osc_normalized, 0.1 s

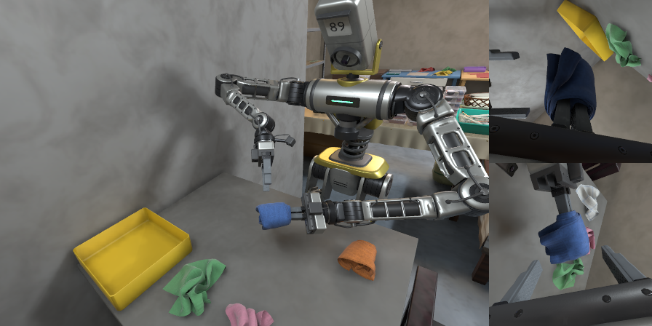R 461 -67 238, 54 45 -71, 51 49 71, 94. L 492 2 176, 67 -74 3, 64 57 -51, 4. Base. Camera 943 330 637, -63 -63 -45, -68 73 -8

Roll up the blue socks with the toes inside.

[0.023, 0.020, -0.022, 0.000, 0.000, 0.000, -0.71, 0.000, 0.000, 0.000, 0.000, 0.000, 0.000, 0.92, 0.000, 0.000, 0.000]
